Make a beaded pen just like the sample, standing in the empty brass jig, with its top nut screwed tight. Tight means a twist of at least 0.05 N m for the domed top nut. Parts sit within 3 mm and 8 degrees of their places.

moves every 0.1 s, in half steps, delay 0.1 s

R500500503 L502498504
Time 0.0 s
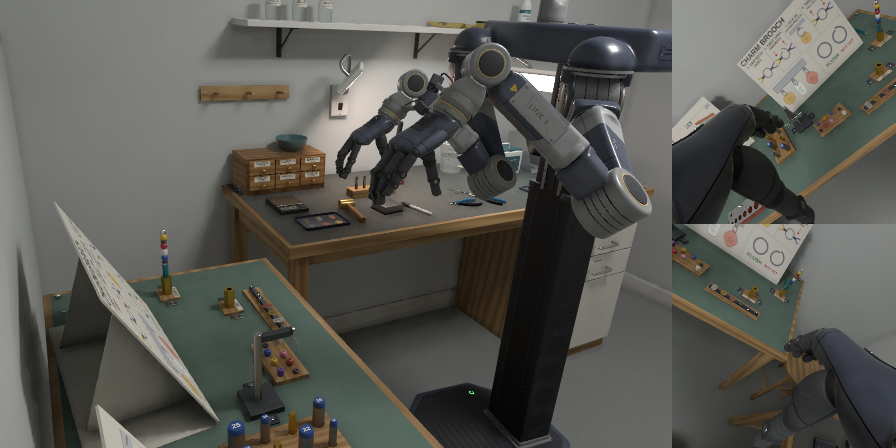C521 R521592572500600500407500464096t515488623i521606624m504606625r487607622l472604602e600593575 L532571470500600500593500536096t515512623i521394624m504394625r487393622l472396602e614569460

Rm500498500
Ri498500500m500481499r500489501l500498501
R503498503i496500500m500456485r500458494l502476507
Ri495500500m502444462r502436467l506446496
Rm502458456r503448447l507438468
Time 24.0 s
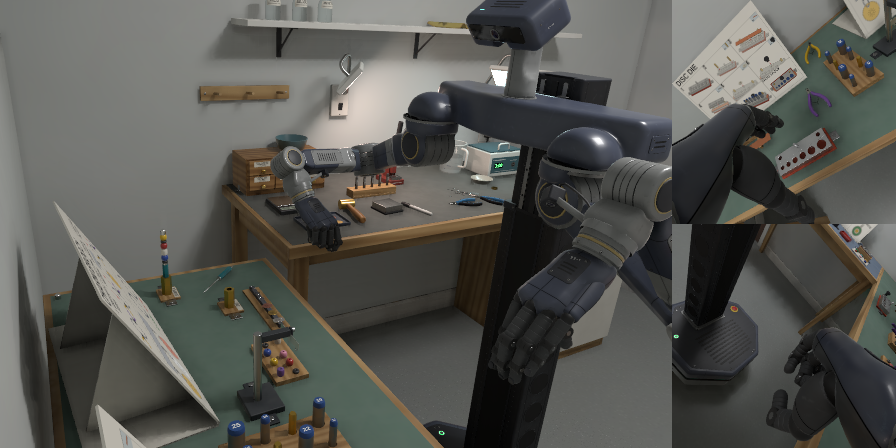C521 R497643566503600502573499432012t518528606i518565607m506543574r490540566l479539559e527600633 L565598395500600500588500548096t515512623i521394624m504394625r487393622l472396602e639604418

R481498494499530504500
R472498492499542504500
R467498490499552507500
R461498490499556507500e526508507
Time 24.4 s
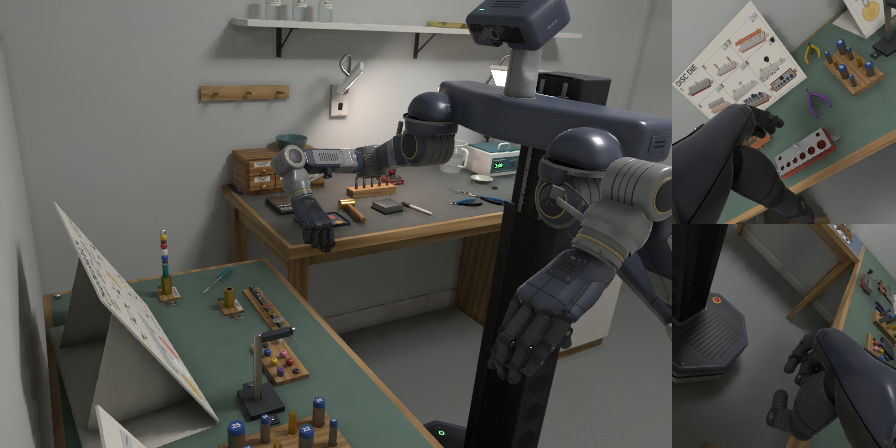C521 R493643564501600501558500418012t518528606i518565607m506543574r490540566l479539559e530602634 L565598395500600500588500548096t515512623i521394624m504394625r487393622l472396602e639604418

R462498489499554507500e522506505
R461500487499554507500e521510503
R458500488499556507500e518514500
R456500486499556507500e514512499
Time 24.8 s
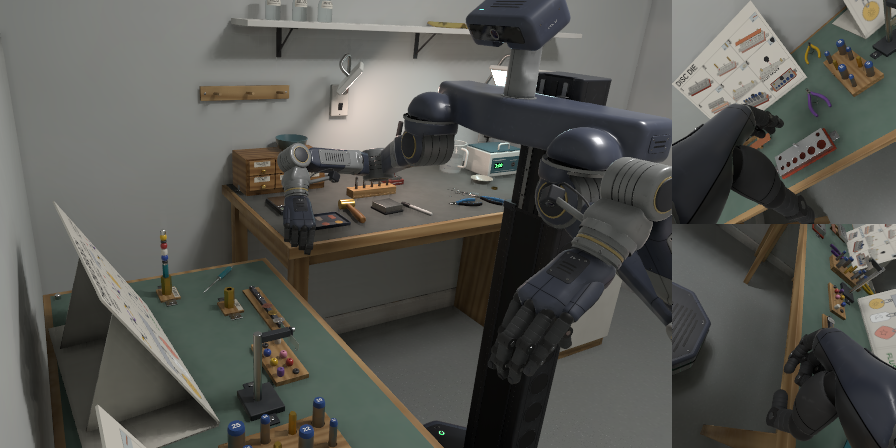C521 R484643561497600501518502402012t518528606i518565607m506543574r490540566l479539559e535604634 L565598396500600500588500548096t515512623i521394624m504394625r487393622l472396602e639604418

R456500486498556509500e510512498
R456500486498556509500e505510497
R456500486499556507500
R458498485503556505500
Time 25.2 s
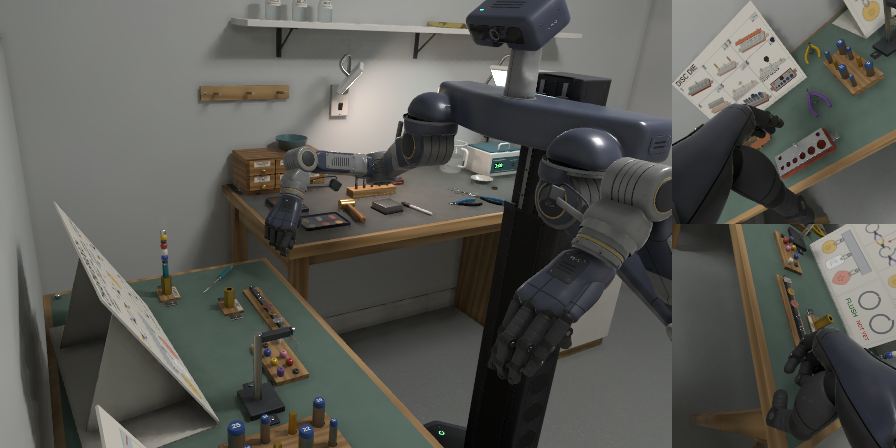C521 R474643558493600503475501403012t518528606i518565607m506543574r490540566l479539559e536606634 L565598396500600500588500548096t515512623i521394624m504394625r487393622l472396602e639604418

R459500486505556504500
R459500486505556504500
R458500485506556505500
R458500485506556505500
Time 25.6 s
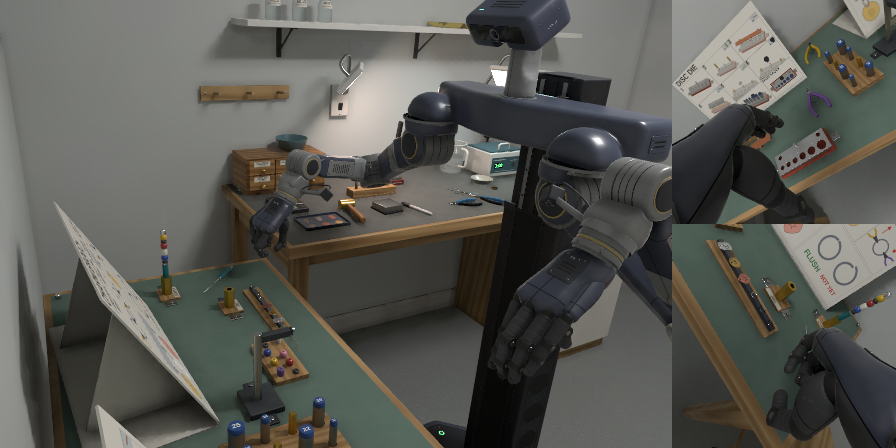C521 R464643555493599509436502423012t518528606i518565607m506543574r490540566l479539559e530608631 L565598395500600500588500548096t515512623i521394624m504394625r487393622l472396602e639604418

R456500486507556504500
R455500485507556504500
R455500485507556504500e432500447
R454502487507556504500e432494441
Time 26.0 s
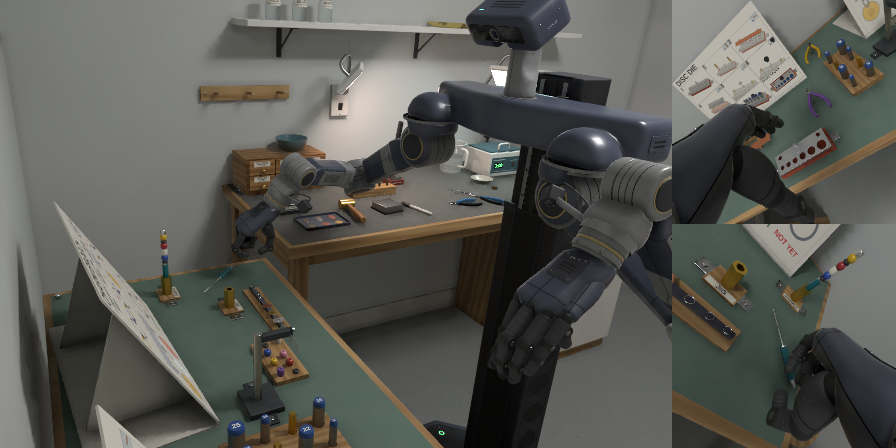C521 R454643552495599516410503457012t518528606i518565607m506543574r490540566l479539559e517610622 L565598395500600500588500548096t515512623i521394624m504394625r487393622l472396602e639604418

R452502485506556505500e434494436
R452502485505556504500e437492430
R454500487506556502500
R461500487506546502500
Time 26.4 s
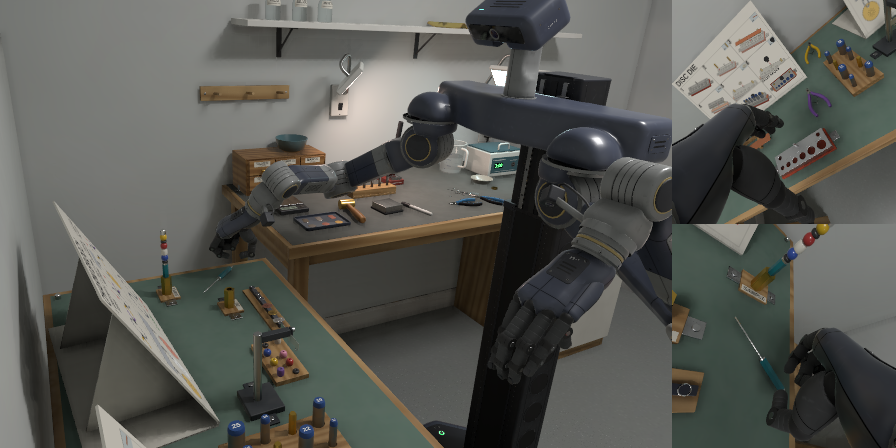C521 R443644549502598521400502499012t518528606i518565607m506543574r490540566l479539559e503609608 L565598395500600500588500548096t515512623i521394624m504394625r487393622l472396602e639604418

R469500490505534504500
R484500497503520503500
hold
hold
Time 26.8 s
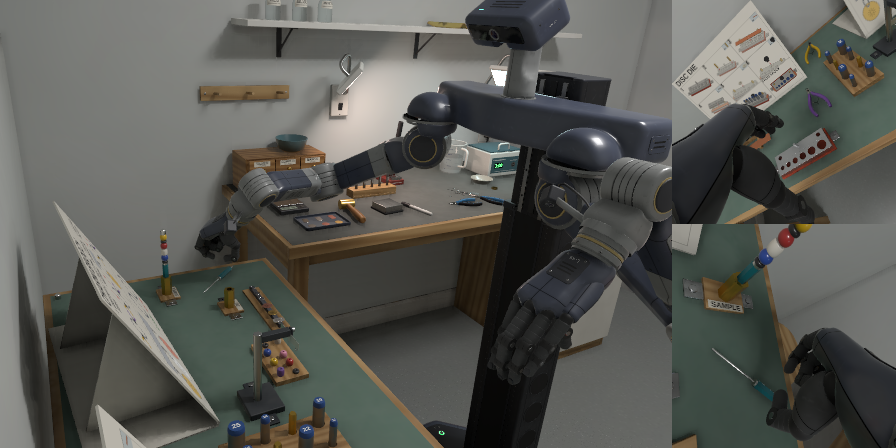C521 R436644547506597523403500526012t518528606i518565607m506543574r490540566l479539559e496607597 L565598395500600500588500548096t515512623i521394624m504394625r487393622l472396602e639604418

hold
R502522501500500500500
R502546501500502500500
R502552501e510518498
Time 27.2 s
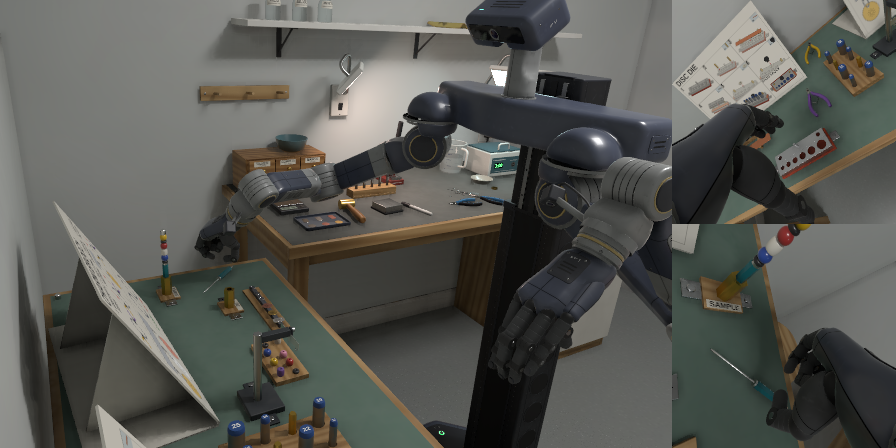C521 R436646547506597524403500526012t518528606i518565607m506543574r490540566l479539559e496608597 L565598395500600500588500548096t515512623i521394624m504394625r487393622l472396602e639604418

R502546501e508514499
R502536504e507512498
R502524504
R502510501
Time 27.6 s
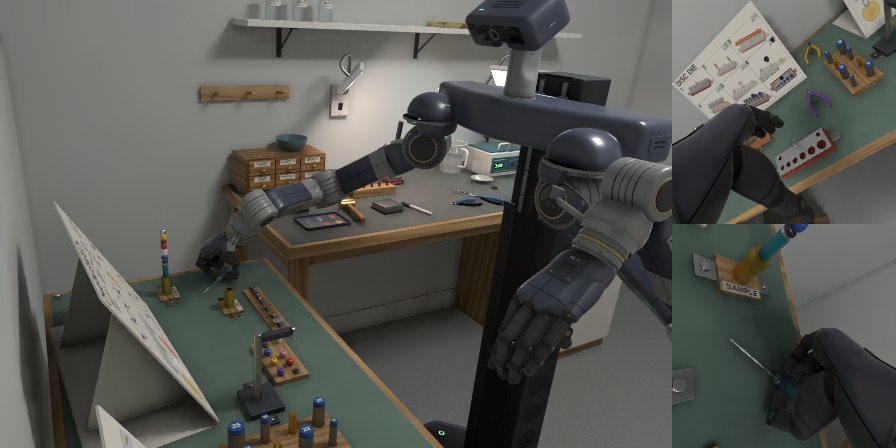C521 R436656547507597524404500527012t518528606i518565607m506543574r490540566l479539559e498612596 L565598395500600500588500548096t515512623i521394624m504394625r487393622l472396602e639604418

hold
Rt500504500i500497501
Rt500505500i500496501
hold
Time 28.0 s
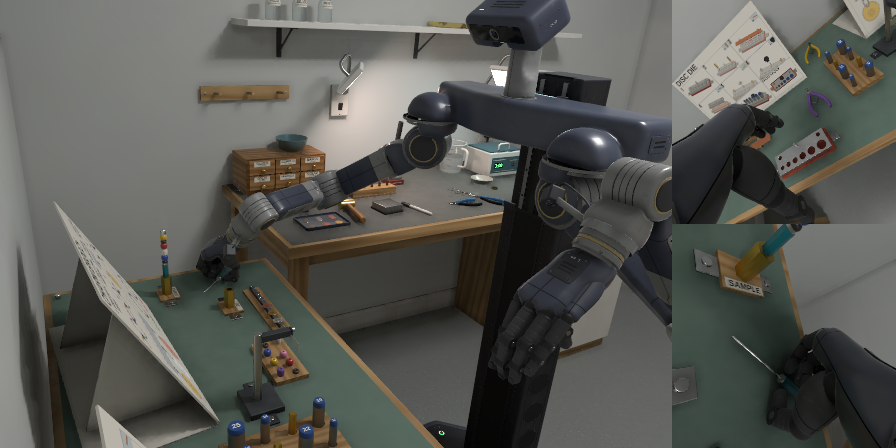C521 R436657547506597524404500527010t518529606i518564607m506543574r490540566l479539559e499612596 L565598395500600500588500548096t515512623i521394624m504394625r487393622l472396602e639604418

Rt500503500i501496500
Ri501495500
Rt500502500
Rt500502500i500496501
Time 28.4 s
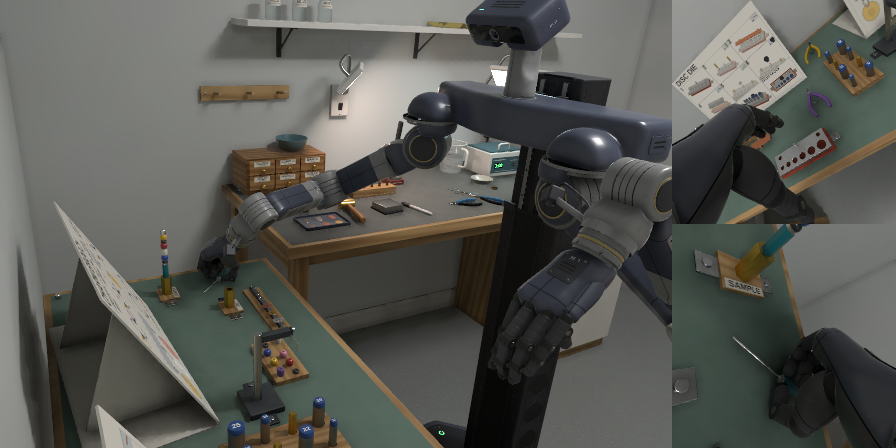C521 R436657547506597524404500527003t518533606i519559607m506543574r490540566l479539559e499612596 L565598395500600500588500548096t515512623i521394624m504394625r487393622l472396602e639604418

Rt500503500i500501500
Rt500500499i500499499
Rt500501498i500497498m500500497r500500497l500500498
hold
Rt500502499m500500497r500500497l501500497
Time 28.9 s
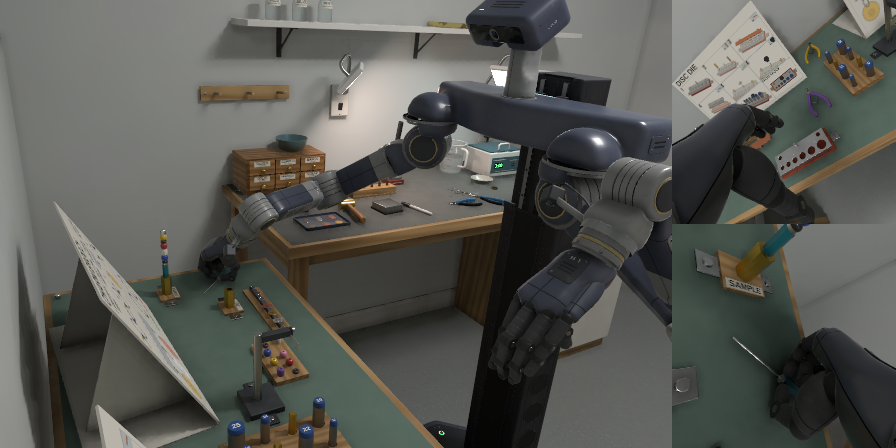C521 R436657547506597524404500527002t518534605i518558606m506543573r490540565l479540558e499612596 L565598395500600500588500548096t515512623i521394624m504394625r487393622l472396602e639604418

Ri500497500m500500497r500500497
Rm500500497l501501498
Rm500500497r500500497l500500498
Rt500503499i500496499m500500497r500500497l500500498
